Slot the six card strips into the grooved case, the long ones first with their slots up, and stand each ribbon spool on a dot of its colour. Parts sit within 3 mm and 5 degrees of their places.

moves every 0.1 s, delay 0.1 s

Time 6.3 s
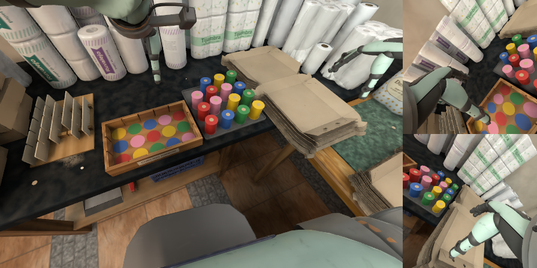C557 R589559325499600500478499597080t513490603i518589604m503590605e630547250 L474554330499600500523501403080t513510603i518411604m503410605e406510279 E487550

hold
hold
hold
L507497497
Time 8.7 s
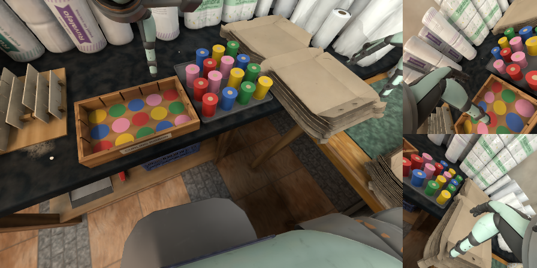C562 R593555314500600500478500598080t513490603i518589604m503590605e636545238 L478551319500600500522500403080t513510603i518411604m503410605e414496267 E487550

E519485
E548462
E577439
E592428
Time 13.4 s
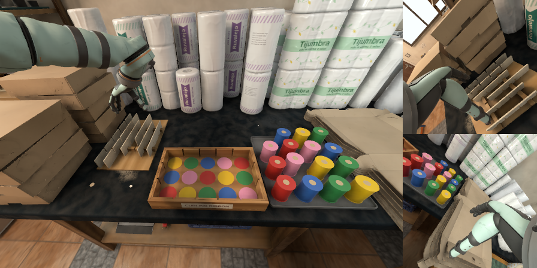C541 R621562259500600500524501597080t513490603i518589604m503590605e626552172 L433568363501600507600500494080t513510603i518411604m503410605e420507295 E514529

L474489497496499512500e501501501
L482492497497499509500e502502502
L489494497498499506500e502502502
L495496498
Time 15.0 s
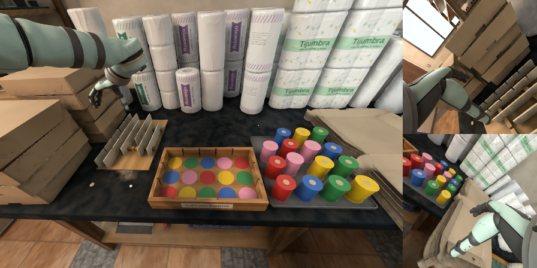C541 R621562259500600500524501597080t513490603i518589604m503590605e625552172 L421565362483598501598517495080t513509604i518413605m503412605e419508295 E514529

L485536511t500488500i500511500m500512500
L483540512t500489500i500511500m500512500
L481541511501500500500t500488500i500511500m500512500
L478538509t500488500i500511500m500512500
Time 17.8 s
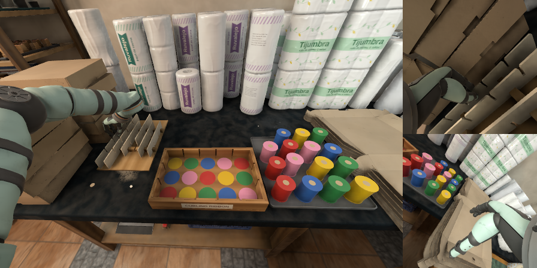C541 R621563259500600500524501597080t513490603i518589604m503590605e626552172 L403604372482598501598518495000t513468605i518456606m503456606e414534305 E514529

L499489499i500500499
L499479499i500500499
L500468498
L501462497
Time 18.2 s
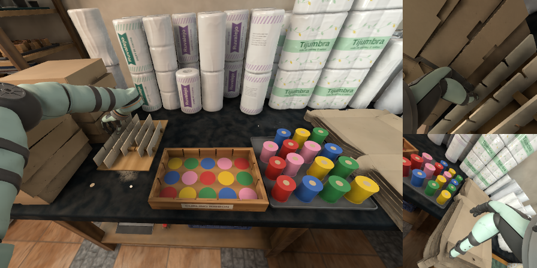C541 R621563259500600499524501597080t513490603i518589604m503590605e626552171 L403598372483598501598518495000t512469605i517458605m503455605e413529303 E514529

L507463494500503500500t501495499i500498500
L515469489500507500500
L524482483500511500500
L532493479499516500500
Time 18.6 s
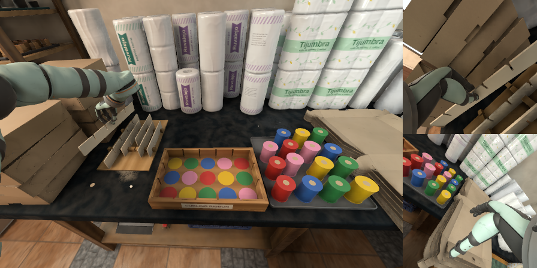C541 R621563259500600499524501597080t513490603i518589604m503590605e626552172 L408584368483598503598517488000t512469605i517457606m503455605e411520298 E514529

L536498476499518500500
L538499475499518499500
L539499474499518499500
L539500474499518499500
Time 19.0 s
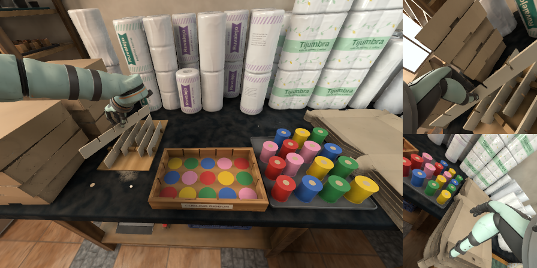C541 R621563259500600499524501597080t513490603i518589604m503590605e626552172 L423583360484598506592518465000t512469605i517457606m503455605e408516294 E514529

L539500475499518499500
L539499475499519499500
L538499474499519499500
L539499474499518499500
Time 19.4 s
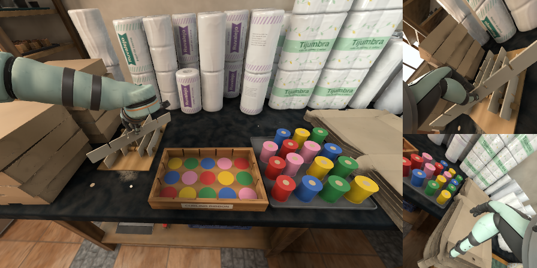C541 R621563259500600499524501597080t513490603i518589604m503590605e626552172 L440583349486599510578517440000t512469605i517457606m503455605e408512292 E514529

L539499475499518499500e509498504
L539499475499518499500
L539500475499519499500
L539500475500519499500
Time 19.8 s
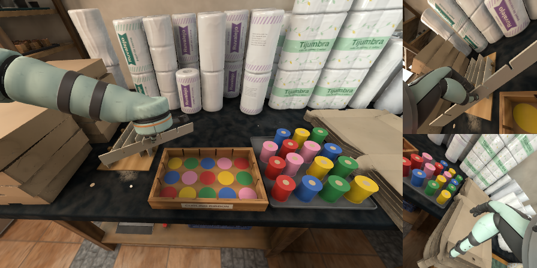C541 R621563259500600499524501597080t513490603i518589604m503590605e626552172 L460583337490599513556516419000t512469605i517457606m503455605e414509293 E514529

L538500474499518499500
L539499474499518499500
L539499475499519499500
L538499476499519499500
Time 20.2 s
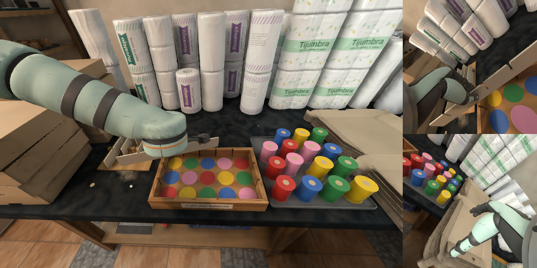C541 R621563259500600499524501597080t513490603i518589604m503590605e626552172 L478583326495599515531516406000t512469605i517457606m503455605e423507296 E514529

L532500479499519499500
L526501483499518499500
L523502484499515499500
L523504484500511499500
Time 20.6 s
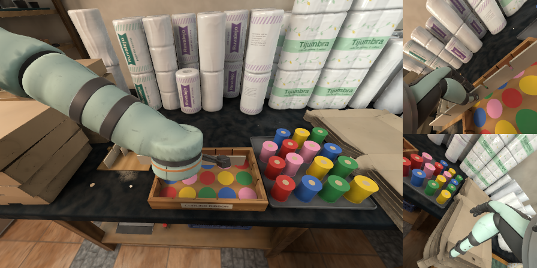C541 R621563259500600499524501597080t513490603i518589604m503590605e625552172 L490583318498599515507515401000t512469605i517457606m503455605e428507297 E514529

L519509487500506500500
L513512491
L506507495
hold
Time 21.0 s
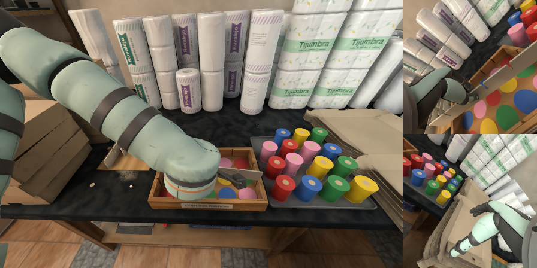C541 R621563259500600499524501597080t513490603i518589604m503590605e625552172 L499588313500599515496515401000t512469605i517457606m503455605e438508300 E514529

L498499499
L498499499500500499500
hold
L499499500
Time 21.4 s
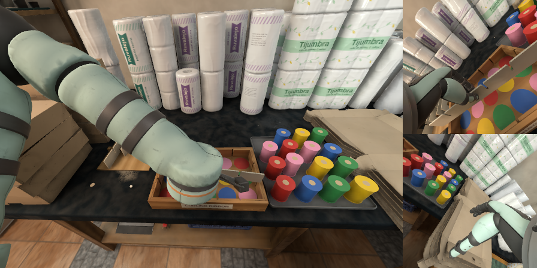C541 R621563259500600500524501597080t513490603i518589604m503590605e626552172 L499588312501599515497515401000t512469605i517457606m503455605e438509300 E514529

L499502501497497499500
L499505501495494499500
L499505502494493499500
L499505501495493498500
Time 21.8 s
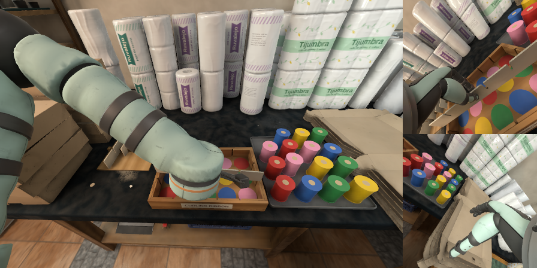C541 R621563259500600500524501597080t513490603i518589604m503590605e625552172 L499590313501599510503510401000t512469605i517457606m503455605e438511301 E514529

L499502500497496498500
hold
hold
L498499499
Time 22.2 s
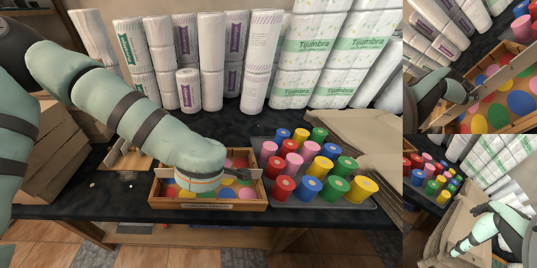C541 R621563259500600500524501597080t513490603i518589604m503590605e625552172 L500591313502600506508506400000t512469605i517457606m503455605e437512302 E514529

hold
L498499500
hold
hold
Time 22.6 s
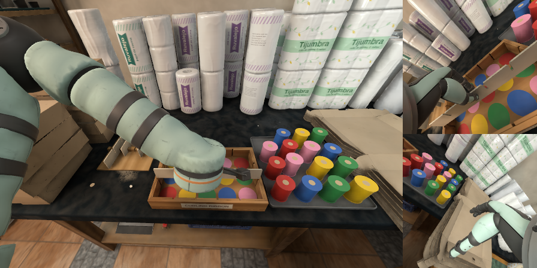C541 R621563259500600499524501597080t513490603i518589604m503590605e625552172 L499591313502600506508506400000t512469605i517457606m503455605e437512302 E514529

hold
L499499499500499501500
L499500499
L499502499
L499503499
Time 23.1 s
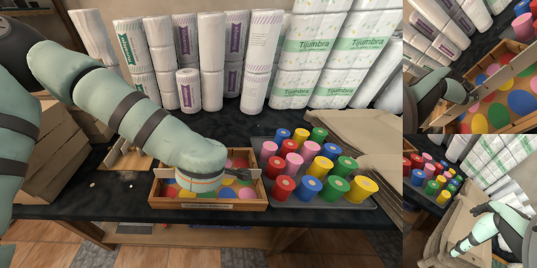C541 R621563259500600500524501597080t513490603i518589604m503590605e625552172 L499592313501600506508506401000t512469605i517457606m503455605e438512302 E514529

L499503499
L499503499
hold
hold
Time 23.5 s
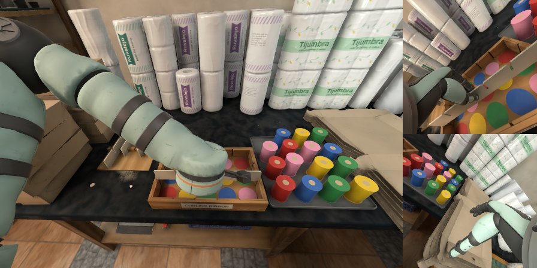C541 R621563259500600500524501597080t513490603i518589604m503590605e625552172 L499594313501600506508506401000t512469605i517457606m503455605e439513303 E514529

hold
L498505499t501489496i500501498m500503498
L498511499t502482492i500506496m500505497
L499514499t503478490i499511494m500507496
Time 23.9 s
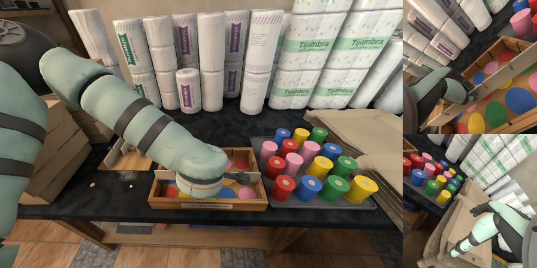C541 R621563259500600500524501597080t513490603i518589604m503590605e625552172 L499596313501600506508506401000t512467604i518456605m503455605e439515304 E514529

L498515500
L498515500t503481492
L498514500
L498509500
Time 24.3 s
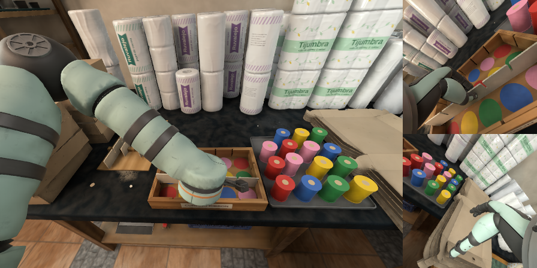C541 R621563260500600500524501597080t513490603i518589604m503590605e625552172 L499602313501600506508506401000t511466604i516457605m502455604e442518306 E514529

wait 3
L498500500t502490496i501506497m501504498
L498499500t500501500i500501500m500501500
L498498500i500499500m500499500
L498496500t500501500i499498500m500498500
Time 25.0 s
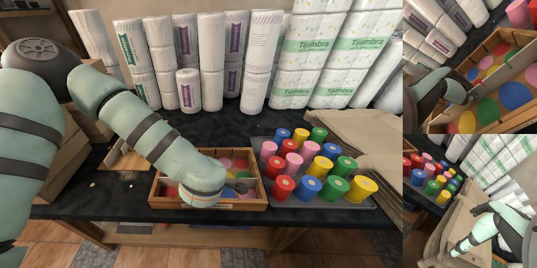C541 R621563259500600500524501597080t513490603i518589604m503590605e625552172 L499603313501600506508506401000t511467604i516456605m503454605e442519306 E514529

L498489499t500501500i499498500m500497500
L498481499500499500500t500502500i499497500m500497500
L495477502500496500500t500503500i500497500m499497500
L491478505500493500500t500502500i500496500m500498500
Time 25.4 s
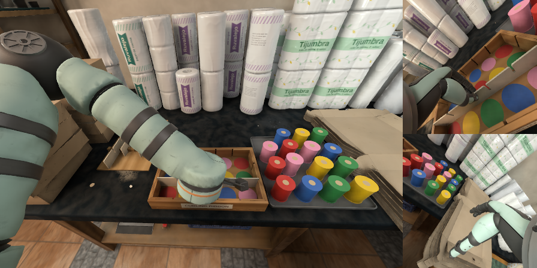C541 R621563259500600500524501597080t513490603i518589604m503590605e625552172 L499597313501600506510506401005t511470604i515453605m502451605e439514304 E514529

L484484510500490500500t501502500i501496500
L477490515500487500500i502497500m501499500
L470494519499484500500
L465497522499482499500
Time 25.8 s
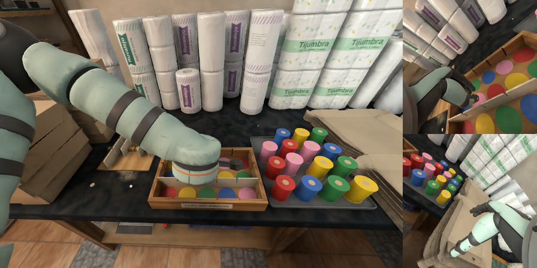C541 R621563259500600500524501597080t513490603i518589604m503590605e625552172 L491592319500600505527505404010t512472604i516449605m503449605e431512301 E514529

L460499524500481499500
L458499526500481500500
L457499528500481500500i501499500
L457499528500481500500
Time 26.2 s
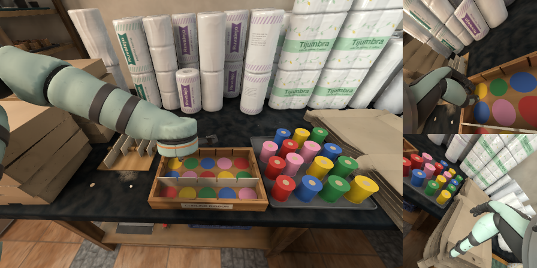C541 R621563259500600500524501597080t513490603i518589604m503590605e626552172 L476591328500600504550503414011t512472604i517449605m503449605e422513300 E514529

L456498528499481500500
L456498528499481500500m501499501
L456499528500481500500
L457499528500481500500
